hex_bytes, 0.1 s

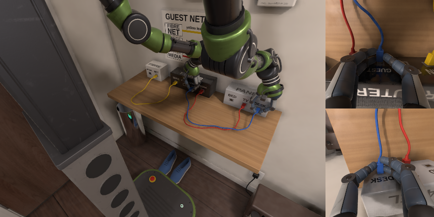R 392 548 576, -13 99 4, -79 -12 61, 8, tips 0 -14 145, 12 9 146, -12 14 147. L 114 549 800, 1 100 -5, -73 4 68, 13, tips 0 15 145, 12 -15 147, -12 -14 147. Base. Camera 1419, -6 65 75, 100 9 0

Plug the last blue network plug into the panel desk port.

800800800800800800FFF800800800800800800800800800800800800800800800DAB8008108038007E78028007ED804800800800
